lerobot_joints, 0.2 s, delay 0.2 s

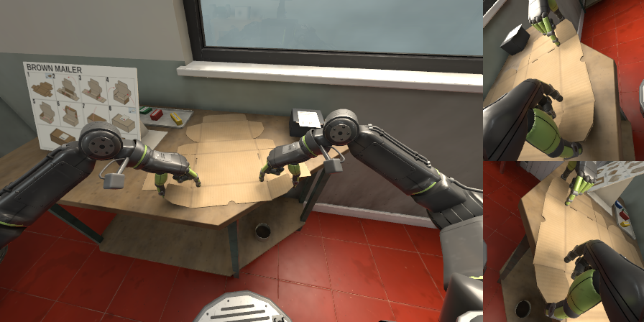R joints 60 52 -49 115 90 -76 -16, 419 -144 25, 0 1 -100, 32 95 1, 54, tips 15 0 124, 15 94 125, 7 44 74, -10 40 66, -22 39 59. L joints 59 51 -48 115 90 -76 -16, 418 136 24, -1 -2 -100, -30 95 -2, 53, tips 15 0 124, 15 -94 125, 6 -43 74, -10 -40 66, -22 -40 60. Torso joints 230. Base. Head -5 44. Camera 103 -8 423, 72 -7 -69, -9 -100 0
{"right_j1.pos": 59.5, "right_j2.pos": 52.2, "right_j3.pos": -49.0, "right_j4.pos": 115.4, "right_j5.pos": 89.9, "right_j6.pos": -75.9, "right_j7.pos": -15.9, "right_grip.pos": 56, "right_thumb_x.pos": 15.0, "right_thumb_y.pos": 0.1, "right_thumb_z.pos": 124.4, "right_index_x.pos": 14.6, "right_index_y.pos": 93.6, "right_index_z.pos": 125.2, "right_middle_x.pos": 6.5, "right_middle_y.pos": 43.8, "right_middle_z.pos": 73.9, "right_ring_x.pos": -9.6, "right_ring_y.pos": 40.0, "right_ring_z.pos": 66.2, "right_little_x.pos": -21.5, "right_little_y.pos": 38.8, "right_little_z.pos": 59.3, "left_j1.pos": 58.6, "left_j2.pos": 50.7, "left_j3.pos": -48.2, "left_j4.pos": 115.0, "left_j5.pos": 90.0, "left_j6.pos": -76.2, "left_j7.pos": -16.4, "left_grip.pos": 55, "left_thumb_x.pos": 15.4, "left_thumb_y.pos": -0.4, "left_thumb_z.pos": 124.1, "left_index_x.pos": 14.8, "left_index_y.pos": -93.6, "left_index_z.pos": 125.2, "left_middle_x.pos": 6.3, "left_middle_y.pos": -43.5, "left_middle_z.pos": 74.4, "left_ring_x.pos": -9.7, "left_ring_y.pos": -40.2, "left_ring_z.pos": 65.9, "left_little_x.pos": -21.6, "left_little_y.pos": -39.5, "left_little_z.pos": 59.7, "t1.pos": 229.9, "forward.pos": 0.0, "left.pos": 0.0, "turn_left.pos": 0.0, "pan.pos": -5.2, "tilt.pos": 43.8}

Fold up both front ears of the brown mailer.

{"right_j1.pos": 67.2, "right_j2.pos": 43.7, "right_j3.pos": -52.9, "right_j4.pos": 110.7, "right_j5.pos": 88.0, "right_j6.pos": -83.9, "right_j7.pos": -12.4, "right_grip.pos": 55, "right_thumb_x.pos": 15.4, "right_thumb_y.pos": 0.3, "right_thumb_z.pos": 124.5, "right_index_x.pos": 14.7, "right_index_y.pos": 93.6, "right_index_z.pos": 125.2, "right_middle_x.pos": 6.5, "right_middle_y.pos": 43.8, "right_middle_z.pos": 74.0, "right_ring_x.pos": -9.6, "right_ring_y.pos": 40.0, "right_ring_z.pos": 66.4, "right_little_x.pos": -21.1, "right_little_y.pos": 38.7, "right_little_z.pos": 59.4, "left_j1.pos": 65.5, "left_j2.pos": 44.3, "left_j3.pos": -51.8, "left_j4.pos": 113.4, "left_j5.pos": 86.7, "left_j6.pos": -83.3, "left_j7.pos": -8.3, "left_grip.pos": 55, "left_thumb_x.pos": 14.9, "left_thumb_y.pos": -0.4, "left_thumb_z.pos": 124.3, "left_index_x.pos": 14.7, "left_index_y.pos": -93.6, "left_index_z.pos": 125.2, "left_middle_x.pos": 6.3, "left_middle_y.pos": -43.5, "left_middle_z.pos": 74.7, "left_ring_x.pos": -10.5, "left_ring_y.pos": -40.2, "left_ring_z.pos": 66.4, "left_little_x.pos": -21.5, "left_little_y.pos": -39.5, "left_little_z.pos": 59.7, "t1.pos": 229.9, "forward.pos": 0.0, "left.pos": 0.0, "turn_left.pos": 0.0, "pan.pos": -5.2, "tilt.pos": 43.8}
